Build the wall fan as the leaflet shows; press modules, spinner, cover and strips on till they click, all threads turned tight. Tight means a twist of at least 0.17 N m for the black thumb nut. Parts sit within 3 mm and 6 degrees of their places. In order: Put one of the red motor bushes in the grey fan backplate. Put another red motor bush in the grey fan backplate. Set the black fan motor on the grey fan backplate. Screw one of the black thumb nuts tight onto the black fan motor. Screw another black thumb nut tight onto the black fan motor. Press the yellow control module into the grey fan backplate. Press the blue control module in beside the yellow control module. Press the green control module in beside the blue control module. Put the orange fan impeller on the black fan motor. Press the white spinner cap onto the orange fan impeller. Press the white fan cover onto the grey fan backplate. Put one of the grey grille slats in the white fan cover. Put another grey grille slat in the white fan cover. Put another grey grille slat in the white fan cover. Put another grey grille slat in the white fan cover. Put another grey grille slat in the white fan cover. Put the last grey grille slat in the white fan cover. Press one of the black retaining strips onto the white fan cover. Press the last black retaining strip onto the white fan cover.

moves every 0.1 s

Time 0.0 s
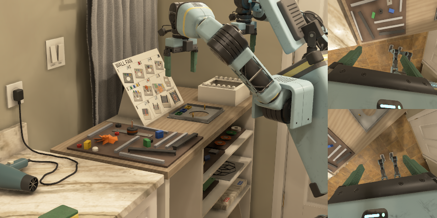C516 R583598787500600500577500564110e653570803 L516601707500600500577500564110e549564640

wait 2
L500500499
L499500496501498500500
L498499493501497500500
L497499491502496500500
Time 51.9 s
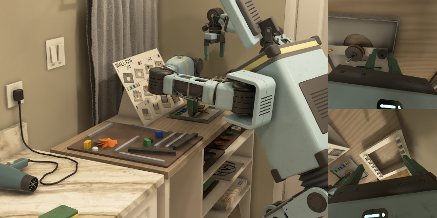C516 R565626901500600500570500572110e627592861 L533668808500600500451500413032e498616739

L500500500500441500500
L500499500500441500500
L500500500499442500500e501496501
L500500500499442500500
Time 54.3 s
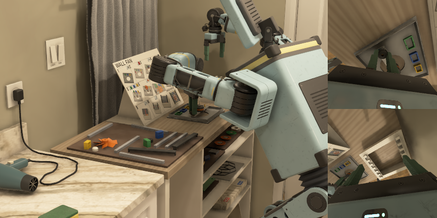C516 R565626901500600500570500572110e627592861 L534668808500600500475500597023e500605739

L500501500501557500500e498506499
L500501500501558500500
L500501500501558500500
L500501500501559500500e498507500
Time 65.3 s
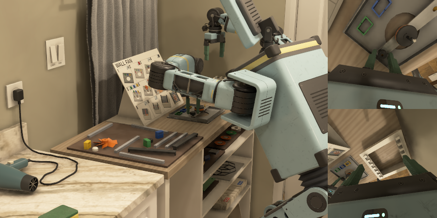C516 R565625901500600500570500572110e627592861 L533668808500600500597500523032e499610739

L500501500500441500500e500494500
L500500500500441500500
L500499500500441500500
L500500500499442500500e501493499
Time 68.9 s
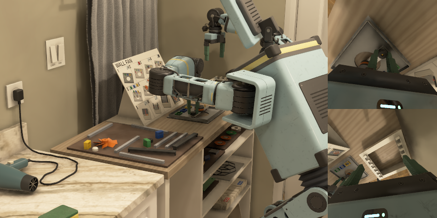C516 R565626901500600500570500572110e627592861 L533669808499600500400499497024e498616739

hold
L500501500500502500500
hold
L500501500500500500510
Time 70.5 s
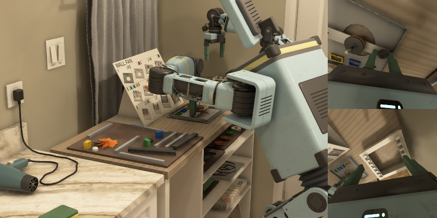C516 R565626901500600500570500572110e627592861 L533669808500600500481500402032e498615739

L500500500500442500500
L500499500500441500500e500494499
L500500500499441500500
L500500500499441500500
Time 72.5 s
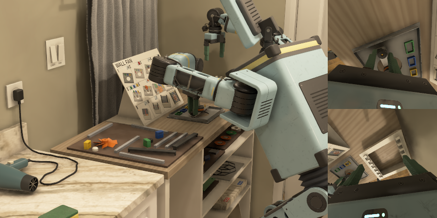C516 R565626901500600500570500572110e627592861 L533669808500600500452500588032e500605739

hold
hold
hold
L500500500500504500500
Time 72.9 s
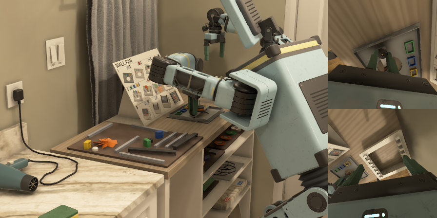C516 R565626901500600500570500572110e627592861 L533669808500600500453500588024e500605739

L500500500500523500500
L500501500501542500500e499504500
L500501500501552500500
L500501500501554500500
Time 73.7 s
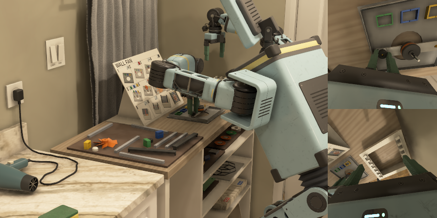C516 R565626901500600500570500572110e627592861 L533669808499600499581501558024e499609739

L500502500501554499500
L500502500501554499500e499506500
L500502500501553499500
L500502500501554499500e499503499
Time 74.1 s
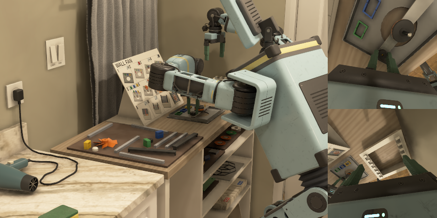C516 R565626901500600500570500572110e627592861 L533669808499600500598501482024e498611739

L500502500500554499500
L500502500500554499500
L500502500500554499500e499506500
L501502500500554499500
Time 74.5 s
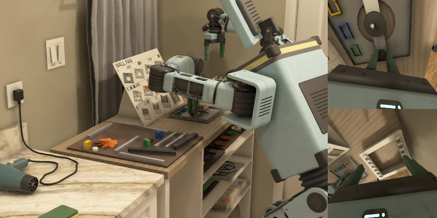C516 R565626901500600500570500572110e627592861 L533669808500600500554500416024e498613739

L501502500500554499500e500505501
L501503500500554499500
L501503500500554499500e500502500
L501503500500552500500
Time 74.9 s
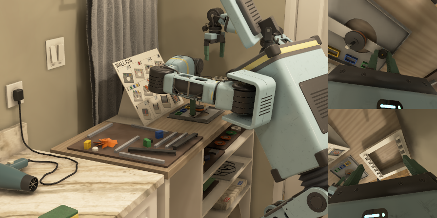C516 R565625901500600500570500572110e627592861 L533669808500600500477500403024e498614739

L501503500501543500500
L501503500500533499500
L501503500500525499500
L501503500500520500500
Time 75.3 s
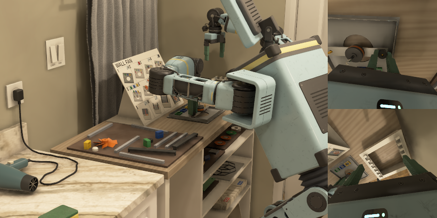C516 R565626901500600500570500572110e627592861 L533669808500600500436500423024e498616739

L501503500501512500500
hold
hold
L501502500
L501501500500501499510
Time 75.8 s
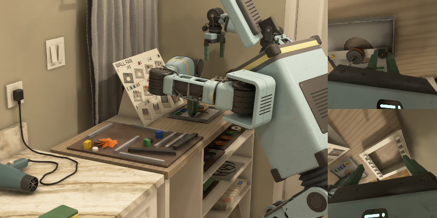C516 R565626901500600500570500572110e627592861 L533669808499600500431500428024e498616739

L501500500500501499509
hold
L500500500500500500500
hold
hold
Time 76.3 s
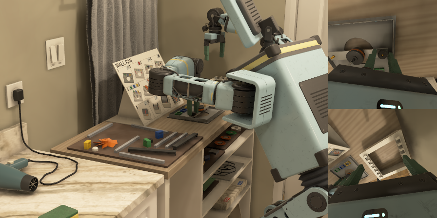C516 R565626901500600500570500572110e627591861 L533669808500600500430500428033e498616739

L500491500
L499482498500499500506e500487498
L494479490500493500500
L489480480500486500500
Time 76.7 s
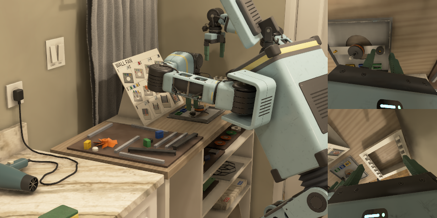C516 R565626901500600500570500572110e627592861 L532662805500600500436500423039e497612737

L482485468500479500500
L477491459499473500500
L475495456499470500500e484496453
L475496456499470500500e488495451
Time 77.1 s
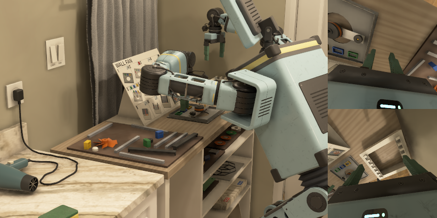C516 R565625901500600500570500572110e627592861 L522658787500600500471500404039e491610720

L475497455499470500500e490498448
L475498455499470500500e493503448
L474499455500470500500e497503447
L474500455499470500500e500504447
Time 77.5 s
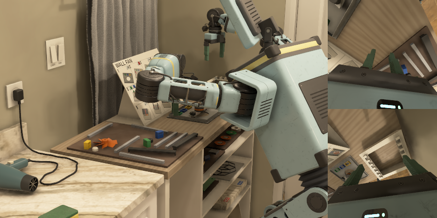C516 R565626901500600500570500572110e627592861 L511657767500600501517501401039e488610697

L475500455499470500500e504505449
L475502455499470500500e507507449
L475502455499470500500e511507449
L475502456500470500500e514507452
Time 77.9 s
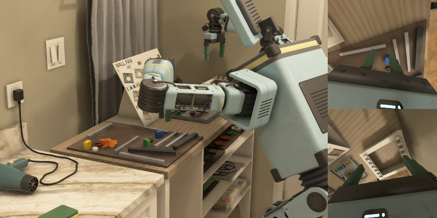C516 R565626901500600500570500572110e627591861 L500658748500600500559500419039e491613674

L475504456499470500500e516509456
L476504458499472500500
L479506464500476500500
L483507470500480500500
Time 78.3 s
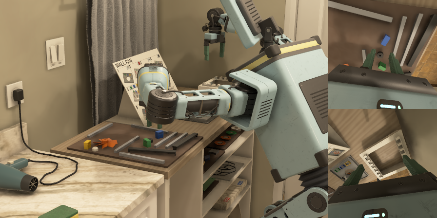C516 R565626901500600500570500572110e627592861 L491660731500600501586500448039e499617656

L488509478499486500500
L492509486499491500500
L496506493500495500500
hold
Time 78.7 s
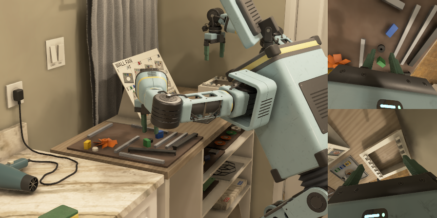C516 R565626901500600500570500572110e627592861 L488663725500600500591500459039e503619650

hold
hold
L499505501
L499510502499500501500
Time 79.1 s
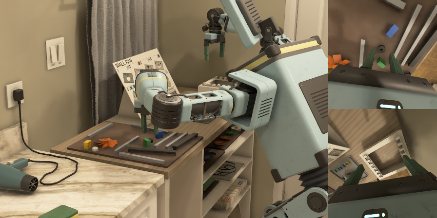C516 R565626901500600500570500572110e627592861 L488665726500600500591500459039e503619650

L499514502
L499515502
L499513501
L500510500
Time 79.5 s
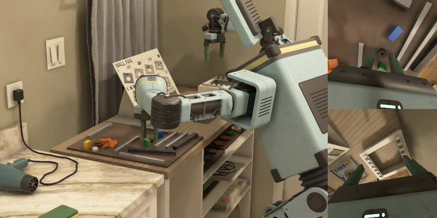C516 R565626901500600500570500572110e627592861 L487670726500600499591500459039e502620651

L500506500
L500503500
L500502500
hold
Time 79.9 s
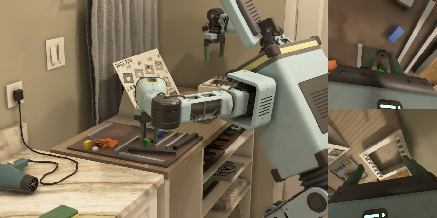C516 R565626901500600500570500572110e627592861 L487672726499600499591500459039e502620651

hold
L500500500500500500461
hold
hold
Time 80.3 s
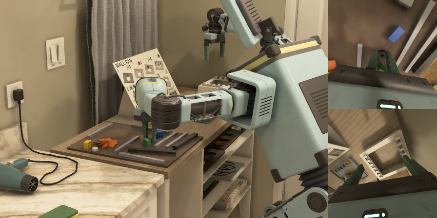C516 R565626901500600500570500572110e627592861 L487672726499600499591500459024e502621651

hold
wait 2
L501491502500499499500
L503482505501497499500
L507476514500492500500
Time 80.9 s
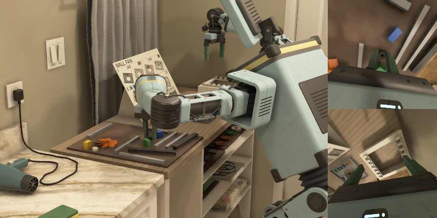C516 R565626901500600500570500572110e627592861 L488668727500600500592500461023e502620651

L513474524500486500500
Re499500500 L519476534500480500500e483486532
L522479541500475500500e482482541
L524482545500472500500
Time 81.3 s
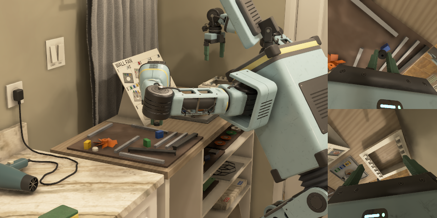C516 R565626901500600500570500572110e627592861 L495658741500600500599500489023e495614665

L526485546500471499500
L526488546500471499500
L526490546500471500500e492484550
L526492547500471500500e497481553
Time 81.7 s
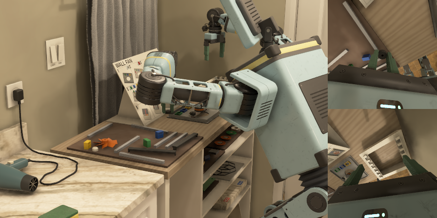C516 R565626901500600500570500572110e627591861 L506652761500600499595500532023e489608687

L526493547500471500500
L526494547500471500500
L526495547501470500500
L526497547501470500500e512487551
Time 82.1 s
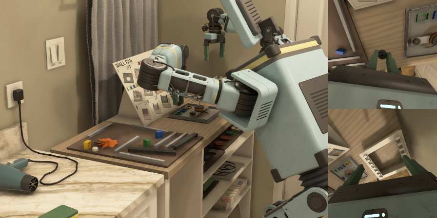C516 R565626901500600500570500572110e627592861 L518649782500600499572500569023e491601710

L526498547500471500500e515488550
L527499548500470500500e519489550
L527501547501470500500
L526503547501471500500
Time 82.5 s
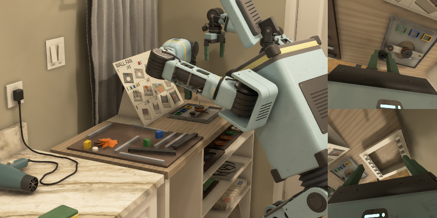C516 R565626901500600500570500572110e627592861 L529649803500600499535501594023e498597732

L525504547500471500500
L526507547500471500500
L526509546500471501500e533501541
L524513544501472501500e535502539
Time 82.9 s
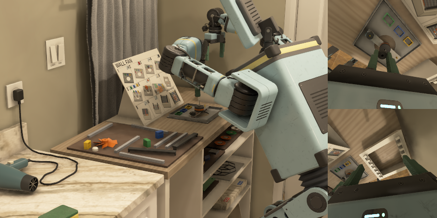C516 R565626901500600500570500572110e627592861 L541652823500600499492501600023e512597752

L522516542501474501500
L518520534501479500500
L513522525501484500500
L507521515501491500500
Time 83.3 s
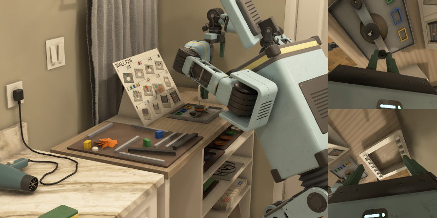C516 R565626901500600500570500572110e627592861 L549660838500600500460500592023e524602765

L502518506500496500500
L500511502
hold
hold
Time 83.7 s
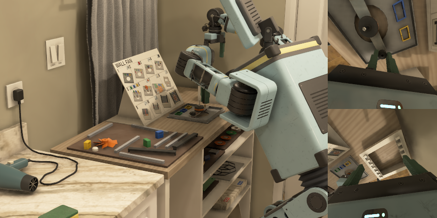C516 R565626901500600500570500572110e627592861 L550665840500600500457500590023e526605767

hold
L499501499
L499502498
L500503499
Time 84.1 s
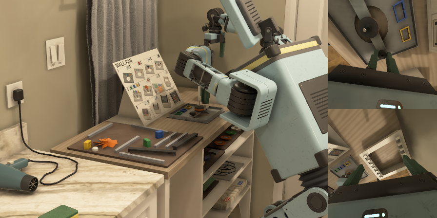C516 R565626901500600500570500572110e627592861 L549665840500600500457500590023e525605767

L500504500
L500505500
L500505500
L500504500
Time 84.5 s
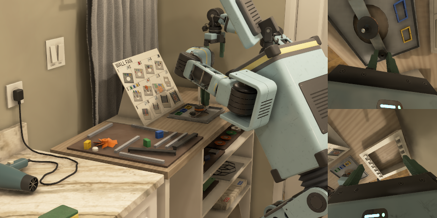C516 R565626901500600500570500572110e627592861 L549667840500600500457500590023e525606767

L500504500
L500503499
hold
L500501500
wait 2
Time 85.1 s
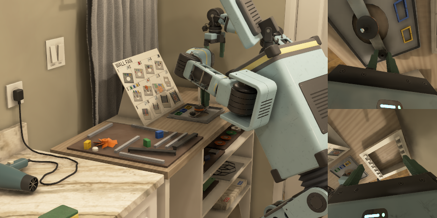C516 R565626901500600500570500572110e627592861 L549668840500600500457500590023e525607767

L500502500500523500500e500500500
L500502500501547500500
L500502500500556500500
L500502500500556500500e499505501
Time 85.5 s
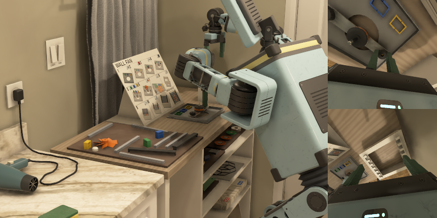C516 R565626901500600500570500572110e627591861 L549668840500600500510500600023e525608767

L501502500501557500500
L501502500501557500500
L500502500500556500500e499505500
L500502500500554500500
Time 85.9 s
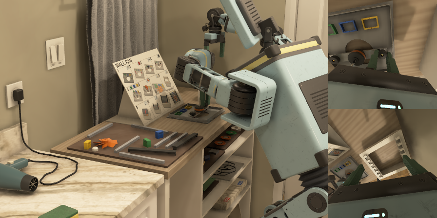C516 R565626901500600500570500572110e627592861 L550668840500600500581500559023e524610767

L500502500500541500500
L500502500500527500500
L500502500500520499500e499499498
L500502500500519499500
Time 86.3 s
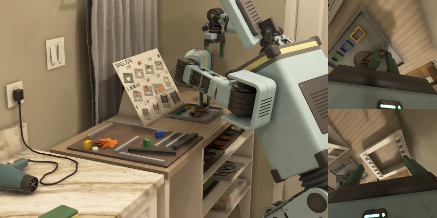C516 R565625901500600500569500572110e627592861 L550668840500600500599500514023e524611767

L500502500500519500500
L500502500500522500500
L500502500500534499500
L500502500501548500500
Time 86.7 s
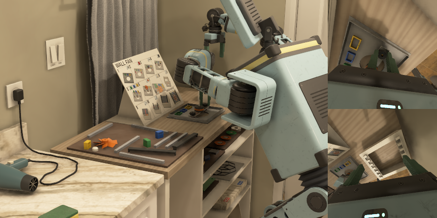C516 R565626901500600500570500572110e627592861 L550668840500600500597500476023e524612767

L500502499501555500500e498502500
L500502499500556499500
L500502499500556500500
L500502499500557500500e499504500
